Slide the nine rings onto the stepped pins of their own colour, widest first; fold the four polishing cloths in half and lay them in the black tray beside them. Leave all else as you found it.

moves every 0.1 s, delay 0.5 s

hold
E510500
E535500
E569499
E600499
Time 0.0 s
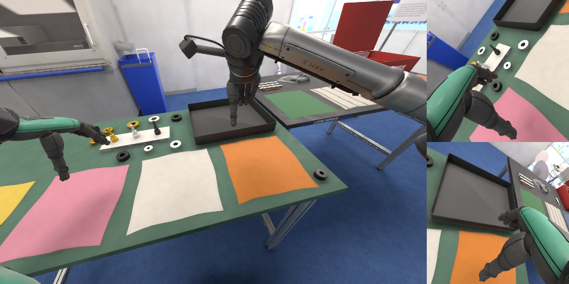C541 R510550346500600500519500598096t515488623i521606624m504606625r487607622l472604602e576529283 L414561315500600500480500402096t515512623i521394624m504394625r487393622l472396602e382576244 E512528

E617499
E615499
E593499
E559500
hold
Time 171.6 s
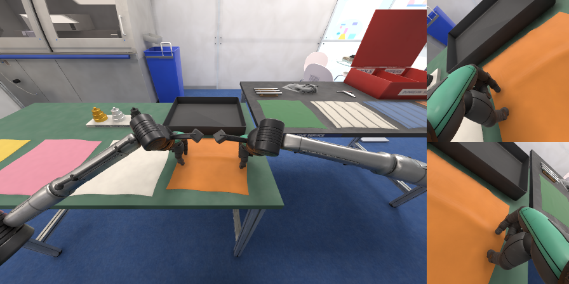C541 R521593338494600502507499600020t515523624i515572625m506543574r490540566l478539559e601548280 L470594342507600501493501400020t514477624i515428626m506457574r490460566l479461560e397571270 E500528

Ri499499500
R500505500 Lt502502500
hold
Li500499501
R500505500499500500500 L500504501499500500500t501501500
R500505500498500500500t502499501 L500504501498500500500t501495500i500504500m500500499r500500499l500500499
R500504501498500500500i501500500 L500504501498500500500t501490499i501509498m500500497r500500497l501500497
hold
Rt502499500 L500505499t500495499i501506499m500500497r500500497
Lt499500500i500503500m500500497r500500497l500500497
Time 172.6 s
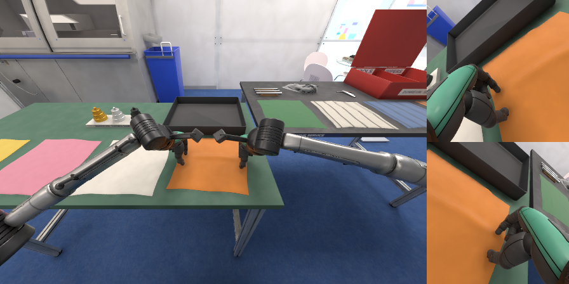C541 R521593338494600501507500600020t514523624i515571625m506543574r490540566l478539559e601548280 L470594342507600500493500400020t515478624i515430625m506457574r490460566l479461560e398571271 E500528

Lt500502501i500502500m500500497
Ri500501500 Lt500503501i500501500r500499498l500499499
Lr500499500
Lm500500501r500499501l500499501
Rt500506500i499496501 Lt500499500i500505500m500500502l500500501
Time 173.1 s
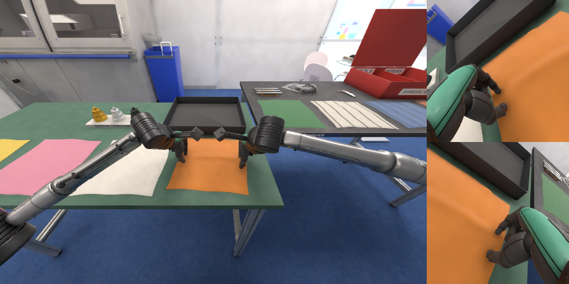C541 R521593338494600499507501600020t515522625i515571625m506543574r490540566l478539559e601548280 L470594342507600499494500400010t515469623i515432625m506456570r490460562l479461556e398571271 E500528

Lt500494499i501510499m500499500r500500499l500500499
R500505499i500495500 Li502511498m500500497r500500497l500499498
R500505499t500506499i501492499 L500506499t501493498i502512497
Rt500506499i501491499 Lt501495499m500500497r500500497l501499498
Ri501497499 L500505498i501510498m500500497r499499498l500499498
Rt500504500 Lr499499498
Rt500503500i500498499 L500505498t500499500m500499498l500499498
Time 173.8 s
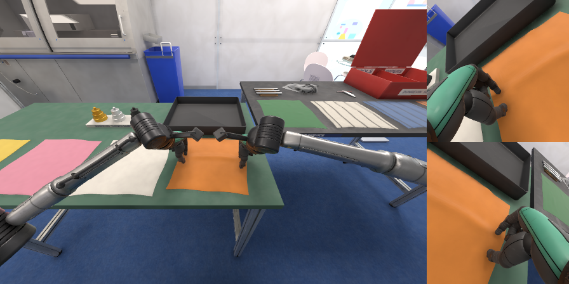C541 R521593338494600500507500600015t515526625i514570626m506543574r490540566l478539559e601548280 L470594342507600500493500400008t515467623i515433625m507456569r490459561l478460555e398571271 E500528

Ri500499500 Lt500498500i501509498r500499498
Rt500503500i500499500 Lm500499499
Rt500504500 Lt500498500r500499499
R500505499 L500506498t500498500i501509498
Rt500505500
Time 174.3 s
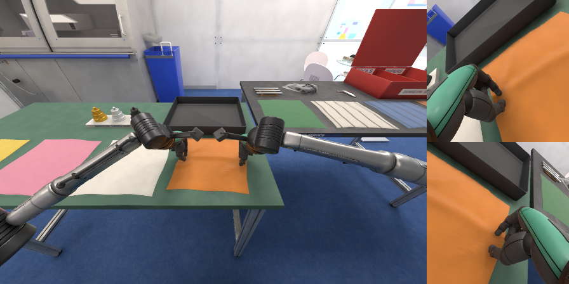C541 R521593338494600500507500600009t515532624i515569626m506543574r490540566l478539559e601548280 L470595342507600500494500400000t516461622i516438625m507456564r490458557l478458552e398571270 E500528

Rt500505500 Lt500498500
Rt500502500 Lt500498499i502509497
Rt500506498i501493499m500500499 Li502510497
Rt501510496i502488497m500500497r500500497l501500498 Lt500498499
R500505500t501513496i502486497 Li501508498
R500504500m500500497r500500497l501500497
Rm500500497r500500497
R500504497t500501499m500500497r500500497l501500498
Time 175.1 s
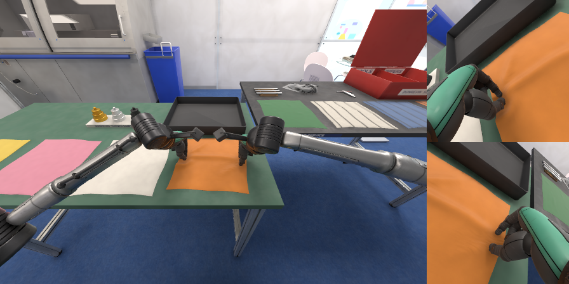C541 R521593338494600500507501600007t515535625i515570626m506543574r490540566l478539559e601548280 L470595342507600500494500400000t516457622i516442624m507455563r490457556l478458551e398571271 E500528

Rt500501500m500500497r500500497l500500498
R500504498m500500497r500500497l500500498
R500505498t500501500m500500497l500500498
Ri500494498m500500497r500501497l500501498
Rt500502499m500500497l500501498
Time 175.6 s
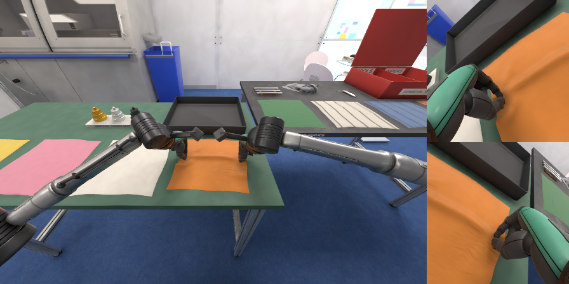C541 R521594338494600500507500600000t516547621i516561624m507544569r490540561l479539556e601548280 L470595342507600500494500400000t516457621i516444624m507455563r490457556l478458551e398571270 E500528

Rm500501498
Rm500501498r499501499l500501499
Ri501495499m500501499l500501499
Rt500501500r499501499
Rt500497501i500497500r500501500 Lt499502501i500504499m500500501r500500501l500501501
R500503498t499482504i499509502m500498503r500500502l500500502 L500504497t499516503i499490501m500502503r500501504l501502503
R500502498t500470504i499522502m500500506r500499505l500499503 L500503497t499531504i499475502m500500506r500502509l501502506
R500501498t499463502i499526501m500499507r500499508l501498507 L499501498t499534502i498471501m500501507r500501506l501502507
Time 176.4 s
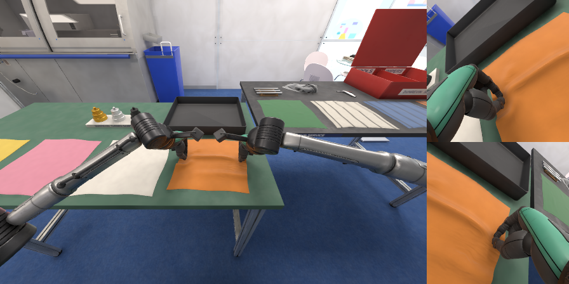C541 R521594339494600500507500600000t516548621i516560624m507545563r490542556l478541551e601548280 L470595342507600500494500400000t516457621i516444624m507455563r490457556l478458551e398571270 E500528

R500499499t500464500i500527500r500499507 L499499500t499530500i499470500
R500498501t500469497i500523498m499500506 L499499501500500501500t500523498i500476498m499500506r500500502l500501503
R500497501t500485497i500515498r500500502l500500502 L500497501t500512498r500500502
R500495500t499500500i500501500 L500495500t500506499i501500500
R500494499500499500500t500507501i500494501m500500501 L500494499t500497501i500506501m500500501r500501501
R500495500 L500495499t500494501i500507501r500501501
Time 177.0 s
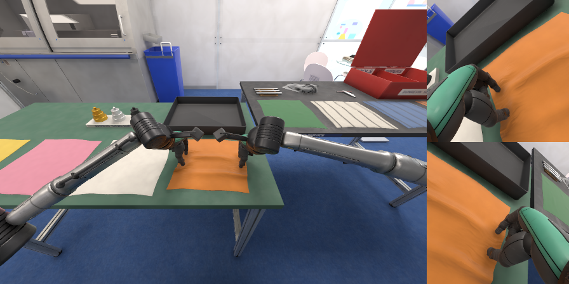C541 R521593338494600499507501600035t515513625i515582626m507543570r490540564l479539557e601548280 L470594341507600499493499400037t515489625i515417626m507457570r490459563l479461558e398571271 E500528

R500496500t500504501i500495501 L500497499t500494501
R500497498 L499498498
R500499497 L499499497
R500501497t500501500 L499500496
R500503497 L499502497
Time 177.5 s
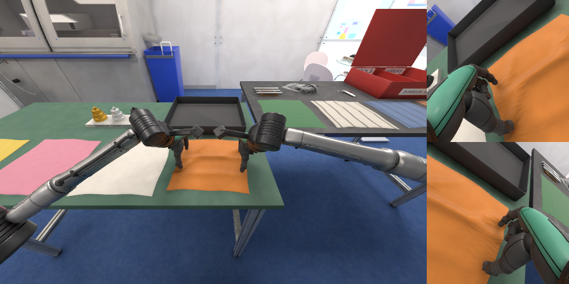C541 R521591338494600499506501600047t515505624i515589625m506544574r490540566l479539559e601547280 L470592341506600499493499400049t515497624i515411625m506456574r490460566l479461559e398570271 E500528

R500504498 L499504498
R500504500 L500505499
R500504500501500500500 L500505499
R500504500 L500505500500499501500
R500504499 L500504500
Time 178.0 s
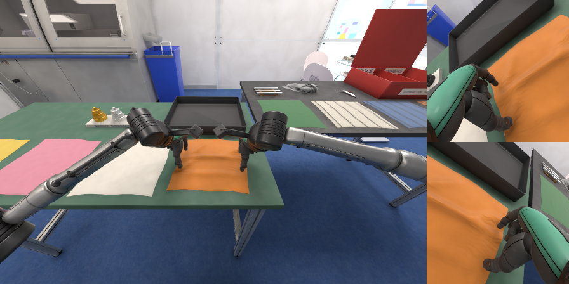C541 R521591337494600499506501600044t515506625i515587626m506544574r490540566l479539559e601547279 L470592340506600499493499400045t515494624i515412625m506456574r490460566l479461559e397570270 E500528

R500504500 L500503500
R500503500 L500503500
hold
Rt500505500i500495500m500500499r500500499l500500499 Li499501500
Rt500510500i500490500m500500497r500500497l500500497 Li499501501
